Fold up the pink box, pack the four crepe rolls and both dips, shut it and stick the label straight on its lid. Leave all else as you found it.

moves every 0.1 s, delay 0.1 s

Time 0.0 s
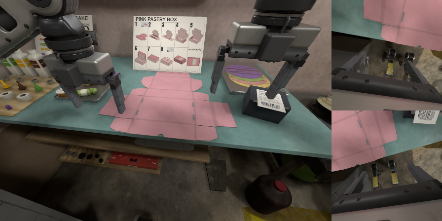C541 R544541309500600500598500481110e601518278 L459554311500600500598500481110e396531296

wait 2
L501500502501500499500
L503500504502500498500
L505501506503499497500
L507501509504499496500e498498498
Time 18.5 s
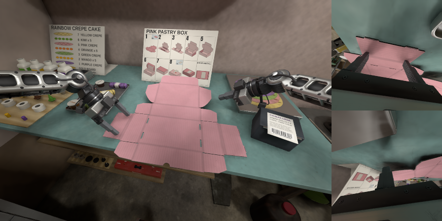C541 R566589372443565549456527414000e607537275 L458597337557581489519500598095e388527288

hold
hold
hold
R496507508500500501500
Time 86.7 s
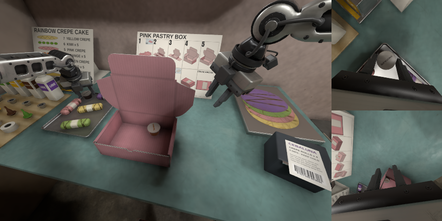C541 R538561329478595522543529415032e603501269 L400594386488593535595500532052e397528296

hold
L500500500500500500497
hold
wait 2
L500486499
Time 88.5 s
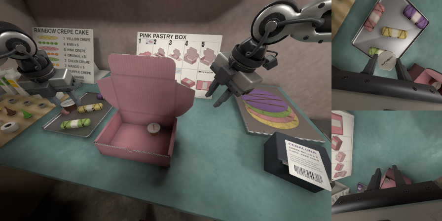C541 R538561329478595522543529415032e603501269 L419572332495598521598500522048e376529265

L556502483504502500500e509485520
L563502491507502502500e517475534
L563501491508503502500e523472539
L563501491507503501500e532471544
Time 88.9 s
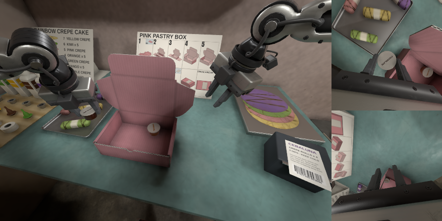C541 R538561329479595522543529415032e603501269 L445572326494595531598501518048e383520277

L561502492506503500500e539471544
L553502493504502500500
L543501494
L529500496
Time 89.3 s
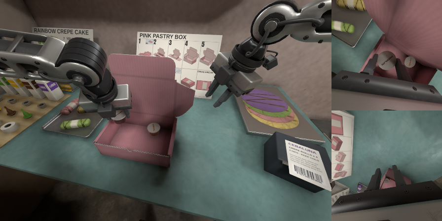C541 R538561329479595522543529415032e603501269 L468573323493593537599501516048e401509295

L516501498
L507500499
L502500500
hold
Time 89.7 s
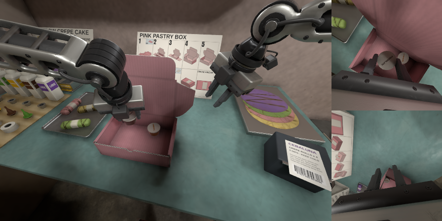C541 R538561329479595522543529415032e603501269 L472573322494593537599500516048e405508297

hold
L501512507
L503526514
L503535517
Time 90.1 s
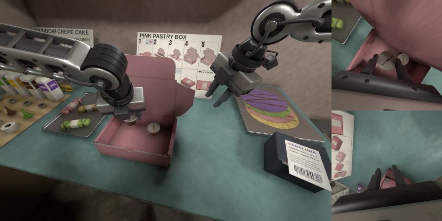C541 R538561329478595522543529415032e603501269 L473578325494593537599500516048e406511299

L503537516
L502533511
L501526506e505509506
L501514503
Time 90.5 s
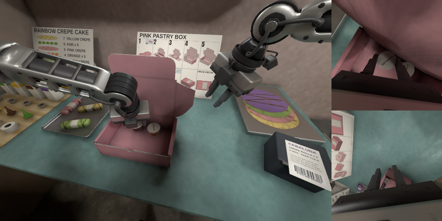C541 R538561329479595522543529415032e603501269 L474593330494593537599500515048e409517303

L501505501501500500507
hold
hold
hold
L499486497
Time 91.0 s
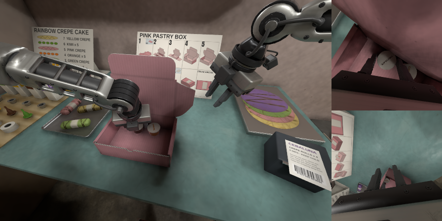C541 R538561329478595522543529415032e603501269 L474594330494592538599500515055e410518304

L497470492
L493459486
L484456483499499499500
L466466489497494499500
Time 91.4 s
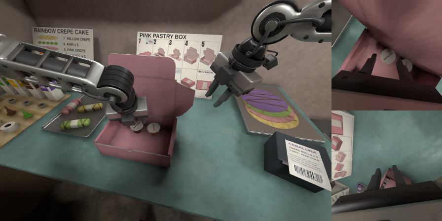C541 R538561329478595522543529415032e603501269 L471580326494593538599500516055e403512297

L448481497494489498500
L440492503492485497500e457517458
L437497507492483497500e466519460
L437499508491482497500
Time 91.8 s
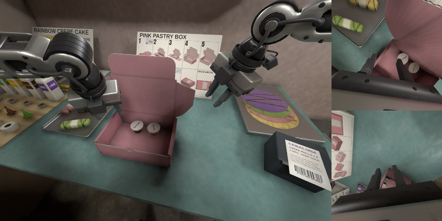C541 R538561329478595522543529415032e603501269 L452572325493595530595498530055e389516284

L438500509491482497500
L444500514493484498500
L455501523495486499500
L478503540497484500500
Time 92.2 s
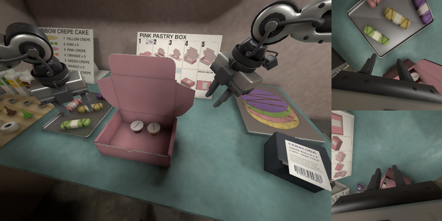C541 R538561329478595522543529415032e603501269 L424572331492599515583499555055e379525271

L499503556499480501505e527478543
L508504563500476502500e537476550
L509504563501474502500e544483551
L508506560501474501500e547492547
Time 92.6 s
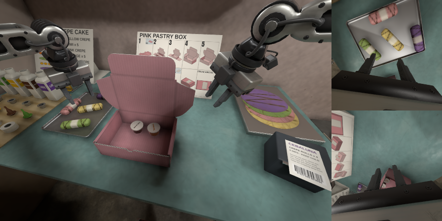C541 R538561329479595522543529415032e603500269 L423573354488599509562501579060e394516291

L508508557502474501500
L507513548502475501500
L507518539501478501505
L504517525501484501500
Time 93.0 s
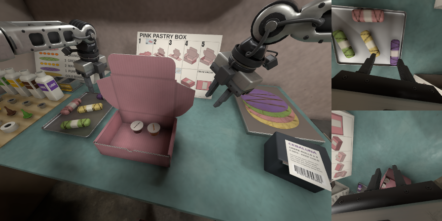C541 R538561329479595522543529415032e603500269 L425576374485599505532501595060e410517304

L503512512501490501500
L501506504
hold
hold
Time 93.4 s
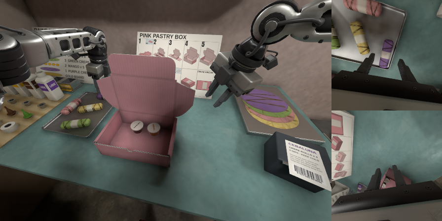C541 R538561329479595522543529415032e603501269 L427582381483599502516501599065e420522310

hold
L500514500
L500527499500500500497
L500530498500500500509
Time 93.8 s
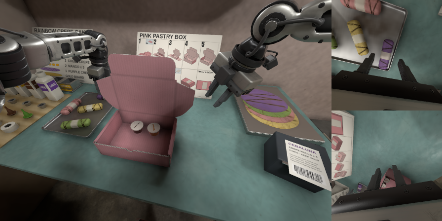C541 R538561329478595522543529415032e603501269 L427586381483599502516500599063e420523310

L500524499501500500497
L500514500
L500505500500500500497
hold
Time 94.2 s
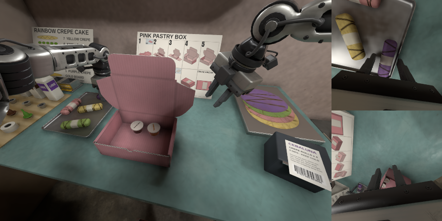C541 R538561329478595522543529415032e603501269 L427595381483598503516500599056e419528310

L501500500500501500497
hold
L500499500500500500497
hold
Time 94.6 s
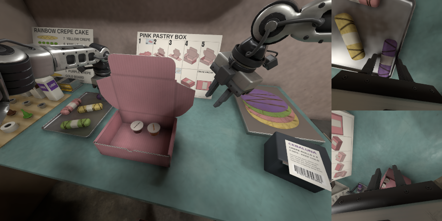C541 R538561329478595522543529415032e603501269 L427595381483598503517500599050e419528310

L500500500500500500497
hold
L500500500500500500497
hold
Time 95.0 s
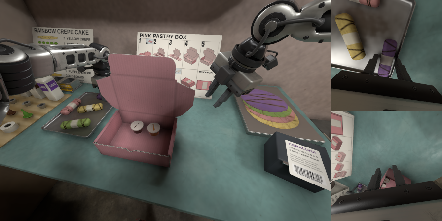C541 R538561329478595522543529415032e603501269 L427594381483598503517500599044e419527310

L500500500500500500497
hold
L500500500500500500497
hold
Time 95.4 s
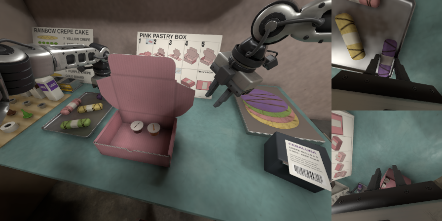C541 R538561329478595522543529415032e603501269 L427594381483598503517500599038e419527310

L500500500500500500497
hold
L500500500500500500497
hold
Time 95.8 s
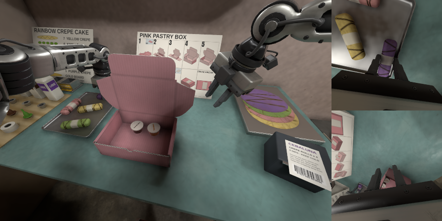C541 R538561329478595522543529415032e603501269 L427594381483598503517500599034e419527310

hold
L500500500500500500497
hold
hold
L500500500500500500497
